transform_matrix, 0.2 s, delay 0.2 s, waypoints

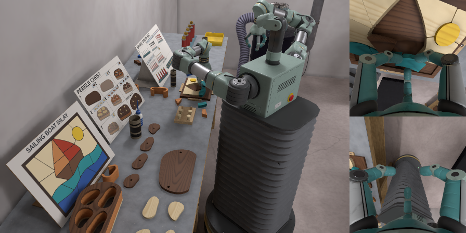R 360 -361 225, 0 0 -100, -97 -26 0, 55, tips 0 -35 137, 31 18 137, -31 18 137. L 497 -58 32, -1 -1 -100, 99 -15 -1, 30, tips 0 24 133, 18 -10 133, -20 -12 133. Base. Camera -705 1268 981, 62 -56 -55, -67 -74 0
right matrix: 0.262 -0.965 -0.002 0.360 -0.965 -0.262 0.001 -0.361 -0.002 0.002 -1.000 0.225; gripper: 0.055; thumb: 0.000 -0.035 0.137; index: 0.031 0.018 0.137; middle: -0.031 0.018 0.137
left matrix: 0.148 0.989 -0.010 0.497 0.989 -0.148 -0.008 -0.058 -0.010 -0.008 -1.000 0.032; gripper: 0.030; thumb: 0.000 0.024 0.133; index: 0.018 -0.010 0.133; middle: -0.020 -0.012 0.133
base: 0.000 0.000 0.000

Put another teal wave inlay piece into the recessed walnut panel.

right matrix: 0.258 -0.966 -0.011 0.360 -0.966 -0.258 0.005 -0.360 -0.007 0.009 -1.000 0.225; gripper: 0.054
left matrix: 0.148 0.989 -0.009 0.497 0.989 -0.148 -0.009 -0.056 -0.010 -0.007 -1.000 0.026; gripper: 0.015; thumb: 0.000 0.022 0.132; index: 0.016 -0.010 0.132; middle: -0.017 -0.008 0.131
